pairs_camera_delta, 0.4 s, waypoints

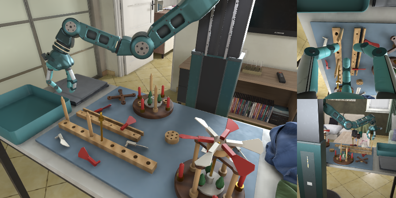R -342 -46 809, 0 87 50, 86 -25 43, 38, tips 0 -28 152, 23 14 152, -23 13 152. Base. Camera 566, 1 -86 -52

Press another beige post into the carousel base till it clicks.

position x=-23 y=+19 z=-5 rotation rx=+1.1 ry=+0.3 rz=+1.0 grip=+1 thumb thumb_x=+0 thumb_y=-1 thumb_z=+0 index index_x=+0 index_y=+0 index_z=-1 middle middle_x=-1 middle_y=+0 middle_z=+0 | base forward=+0 left=+0 turn_left=+0.0
